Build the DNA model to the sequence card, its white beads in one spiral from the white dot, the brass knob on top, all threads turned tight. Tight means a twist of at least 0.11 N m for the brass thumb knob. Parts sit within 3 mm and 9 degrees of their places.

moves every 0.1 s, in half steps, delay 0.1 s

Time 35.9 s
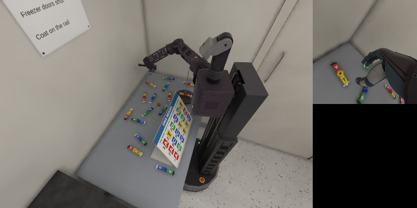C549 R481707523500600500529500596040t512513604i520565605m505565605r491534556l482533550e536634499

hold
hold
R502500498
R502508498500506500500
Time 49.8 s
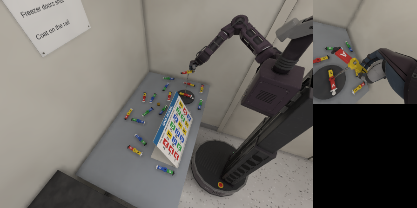C549 R563675483500600500476500597014t513526604i520552605m506552605r491536547l482535543e621594482

R502514496500502500500
R502532496
R500556497500502500500
R500570497
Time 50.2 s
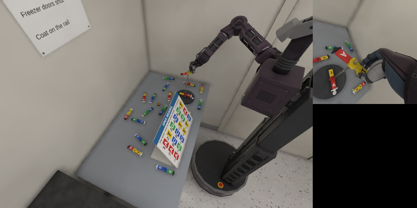C549 R563679483500600500477500597014t513526604i520553605m505552605r491536547l482535543e619598482

R500580497e474550502
R500582497e475550499
R500582497
R500580497e487568504
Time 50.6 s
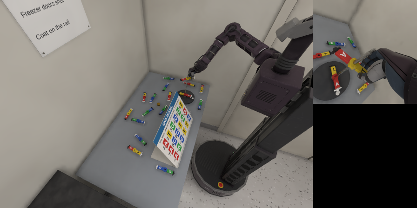C549 R563693483500600500477500597014t513526604i520552605m505552605r491536547l482535543e615606482

R500580497e494576505
R501580499e493574501
R501580499e501580499
R500580497e503576497
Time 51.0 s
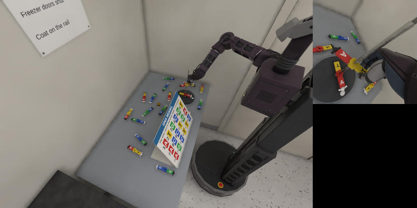C549 R563710483500600500477500597014t513526604i520552605m505552605r491536547l482535543e613620482

R501580499e500574492
R500576497e502576487
R500562497
R501546499
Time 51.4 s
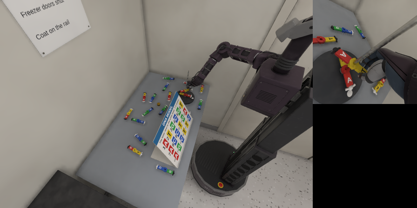C549 R563726483501600500477500597014t513526604i520552605m505552605r491536547l482535543e613636481

R500530497
R500520497e504522496
Re508514500
R501502499
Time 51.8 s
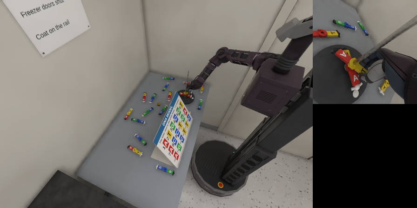C549 R563734483500600500477500597014t513526604i520552605m505552605r491536547l482535543e613643479

hold
hold
hold
Rt501510497i499496498m500496498
Rt500499500i500499500m500499500
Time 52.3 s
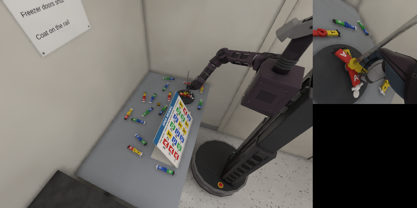C549 R563734483500600500477500597014t513526604i520552605m505552605r491536547l482535543e614644479

Rt500498500i500502500m500502500
Rt500496500i500504500m500504500
Rt500493500i500508500m500509500r500500501l500500501
Rr500500503l500499504
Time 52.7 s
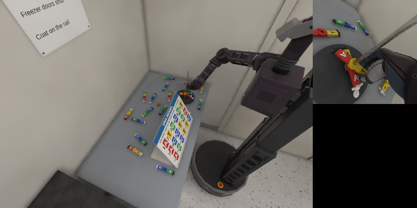C549 R563734483500600500477500597019t513523604i520554605m505554606r491536547l482535543e614644479

Rt500497500m500505500r500499503
Rr500498505
R500486497r500499503l501498503
R503462497m500499500r500500503l501499503
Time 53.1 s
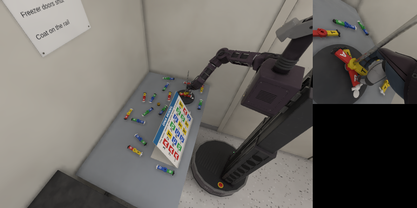C549 R563734483500600500477500597031t513518604i520561605m505561606r491535551l481534546e614644479

R518440502r500500502
R545426510e541440538
R555414511500502500500r500500501l500500501
R545402510500504500500r500500501
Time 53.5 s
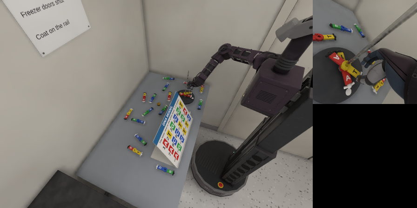C549 R567724484500600500477500597030t513518604i520561605m505560606r491534554l482532549e618636484

R521394505500504500500e538432522
R500388500500504500500
R486386497500506497500r500499501e497404497
R477386497500506497500e482390484
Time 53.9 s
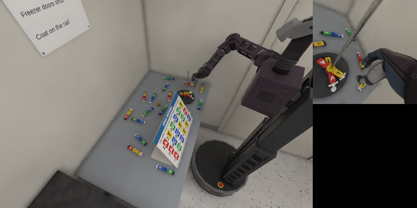C549 R572704485499600500480499598030t513518604i520561605m505560606r491534555l482532550e627622489

R473388495501506499500e478390474
R472388494500506500500e488394470
R472386494500508500500e490398463
R473388495499508499500e495410463
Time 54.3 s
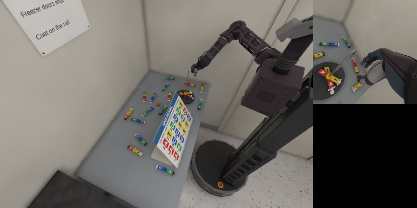C549 R568681485499600501484499599030t513518604i520561605m505560606r491534556l482532550e624601485

R472388494500506497500e498412458
R470388495500506500500e500426459
R475398494500506500500e501436460
R479416495e501446463
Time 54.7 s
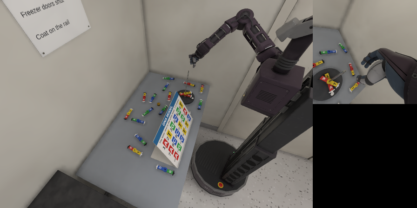C549 R562659484500600500489500599030t513518604i520561605m505560606r491534556l482532550e623584477

R487444495501502499500e498464472
R493474496
hold
hold
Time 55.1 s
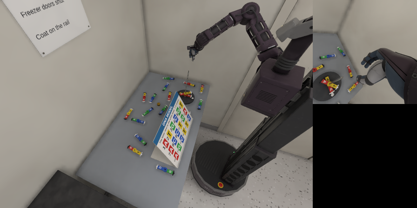C549 R559647484500600500491500600030t513518604i520561605m505560606r491534556l482532550e623576472

hold
hold
R500498497
B503500500
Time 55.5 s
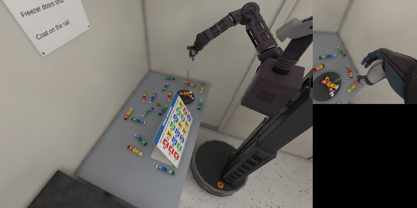C549 R559647484500600500491500600030t513518604i520561605m505560606r491534556l482532550e623576472

B512500500
B524500500
B536499500
B546499501
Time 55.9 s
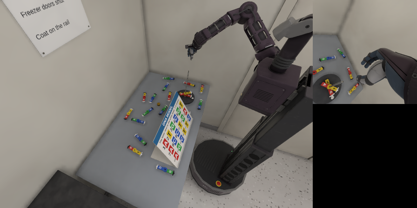C549 R555647487500600501491499600030t513518604i520561605m505560606r491534556l482532550e619576475

B554499501
B558499501
B559499500
B557500500
